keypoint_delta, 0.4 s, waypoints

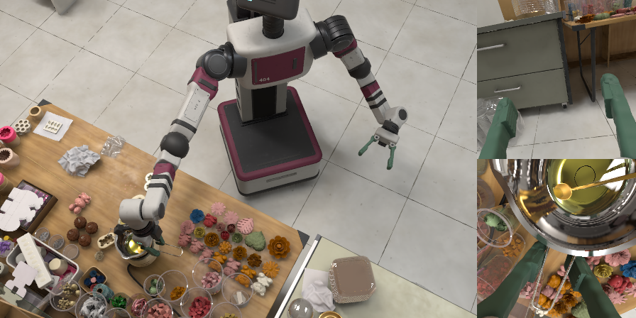R -329 1399 452, 13 97 -18, 30 14 95, 22. L 430 1558 827, -50 7 -86, -87 -9 49, 100. Camera 2018, -5 88 48, 100 5 0

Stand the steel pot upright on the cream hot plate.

R500500501489496467510505531 L500500500
